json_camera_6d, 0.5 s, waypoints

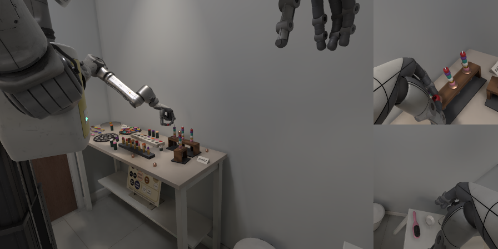R 198 -141 334, 2 96 27, 91 -13 40, 104, tips 9 -10 133, 25 112 135, 7 113 135, -11 113 131. L -115 5 1202, 11 99 11, -87 15 -47, 3, tips 17 -37 122, 19 -64 123, 7 -48 73, -11 -45 65. Base. Camera 1298, -2 -96 -27
{"right": {"position": [0.198, -0.141, 0.334], "rotation": [-0.417, -0.239, 0.877, 0.909, -0.133, 0.395], "gripper": 0.104, "thumb": [0.009, -0.010, 0.133], "index": [0.025, 0.112, 0.135], "middle": [0.007, 0.113, 0.135], "ring": [-0.011, 0.113, 0.131]}, "left": {"position": [-0.115, 0.005, 1.202], "rotation": [0.481, 0.050, -0.875, -0.870, 0.149, -0.469], "gripper": 0.003, "thumb": [0.017, -0.037, 0.122], "index": [0.019, -0.064, 0.123], "middle": [0.007, -0.048, 0.073], "ring": [-0.011, -0.045, 0.065]}, "base": [0.000, 0.000, 0.000]}

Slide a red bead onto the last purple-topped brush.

{"right": {"position": [0.198, -0.141, 0.334], "rotation": [-0.416, -0.239, 0.877, 0.909, -0.133, 0.395], "gripper": 0.104, "thumb": [0.009, -0.010, 0.133], "index": [0.025, 0.112, 0.135], "middle": [0.007, 0.113, 0.135], "ring": [-0.011, 0.113, 0.131]}, "left": {"position": [-0.080, -0.014, 1.240], "rotation": [0.508, 0.046, -0.860, -0.853, 0.163, -0.495], "gripper": 0.000, "thumb": [0.017, -0.041, 0.121], "index": [0.020, -0.060, 0.121], "middle": [0.007, -0.048, 0.071], "ring": [-0.011, -0.046, 0.063]}, "base": [0.000, 0.000, 0.000]}
